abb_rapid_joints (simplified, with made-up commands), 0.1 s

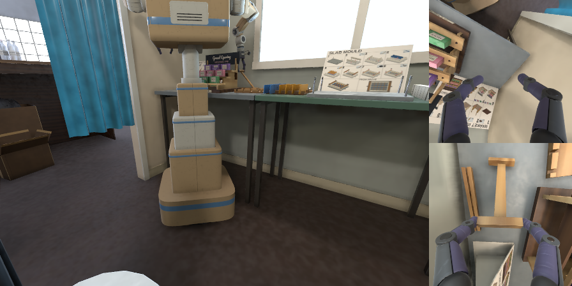R joints 103 39 -130 68 -67 20 -16, 441 -444 960, -6 -5 -100, -71 70 1, 75, tips 0 -47 146, 0 45 147. L joints 120 28 -108 122 -69 3 79, 396 172 1093, 30 -9 -95, 25 97 -1, 63, tips 0 40 146, 0 -39 146. Torso joints 588. Base. Camera -1249 48 897, 94 -14 -32, -15 -99 -1
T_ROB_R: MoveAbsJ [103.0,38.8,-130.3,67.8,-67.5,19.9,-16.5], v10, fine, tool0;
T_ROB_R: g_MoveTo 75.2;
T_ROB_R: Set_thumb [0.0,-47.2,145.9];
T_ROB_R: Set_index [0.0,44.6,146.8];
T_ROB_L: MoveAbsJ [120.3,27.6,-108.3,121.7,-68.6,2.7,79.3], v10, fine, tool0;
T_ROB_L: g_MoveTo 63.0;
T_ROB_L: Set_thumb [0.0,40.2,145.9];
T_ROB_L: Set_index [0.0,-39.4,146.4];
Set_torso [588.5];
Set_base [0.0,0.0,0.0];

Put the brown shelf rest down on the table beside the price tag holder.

T_ROB_R: MoveAbsJ [97.1,41.0,-123.1,66.5,-64.3,15.9,-17.7], v300, fine, tool0;
T_ROB_R: g_MoveTo 59.9;
T_ROB_R: Set_thumb [0.0,-38.8,145.8];
T_ROB_R: Set_index [0.0,32.8,145.9];
T_ROB_L: MoveAbsJ [119.9,27.6,-108.5,121.7,-68.5,2.2,79.3], v20, fine, tool0;
T_ROB_L: g_MoveTo 63.3;
T_ROB_L: Set_thumb [0.0,40.0,145.9];
T_ROB_L: Set_index [0.0,-40.3,146.4];
Set_torso [591.4];
Set_base [0.1,0.0,0.0];
